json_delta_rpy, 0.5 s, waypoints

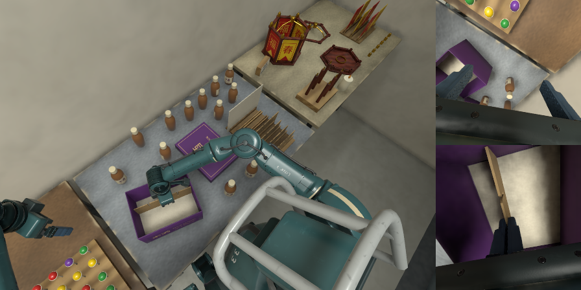R 432 133 91, 0 0 -100, -99 16 0, 2. L 465 435 319, 6 -11 -99, 85 53 -1, 110. Base. Camera 130 135 1008, 38 -29 -88, -54 -84 4

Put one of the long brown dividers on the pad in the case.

{"right": {"position": {"x": 0.0, "y": 0.0, "z": -6.0}, "rotation": {"roll": 0.0, "pitch": -0.1, "yaw": 0.0}, "grip": 0.15}, "left": {"position": {"x": 0.2, "y": 0.6, "z": -1.3}}}
